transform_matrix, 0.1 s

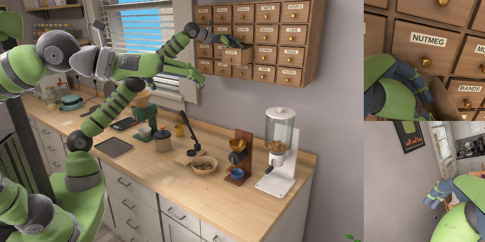R 549 -301 712, 55 57 -62, 81 -56 20, 118, tips 15 -28 141, 23 110 144, 6 110 144. L 864 394 639, 64 -36 -67, -62 -76 -19, 38, tips 14 -15 147, 24 -68 144, 6 -67 144. Camera 555 -899 888, 1 91 -41, 100 -4 -7
right matrix: 0.232 0.805 0.546 0.549 0.604 -0.559 0.568 -0.301 0.762 0.198 -0.616 0.712; gripper: 0.118; thumb: 0.015 -0.028 0.141; index: 0.023 0.110 0.144; middle: 0.006 0.110 0.144
left matrix: 0.440 -0.625 0.645 0.864 -0.543 -0.757 -0.363 0.394 0.715 -0.191 -0.673 0.639; gripper: 0.038; thumb: 0.014 -0.015 0.147; index: 0.024 -0.068 0.144; middle: 0.006 -0.067 0.144

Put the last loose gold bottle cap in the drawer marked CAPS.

right matrix: 0.232 0.805 0.546 0.549 0.604 -0.559 0.568 -0.302 0.763 0.198 -0.616 0.712
left matrix: 0.473 -0.540 0.696 0.853 -0.516 -0.810 -0.278 0.400 0.714 -0.228 -0.662 0.661; gripper: 0.044; thumb: 0.014 -0.007 0.145; middle: 0.006 -0.068 0.144
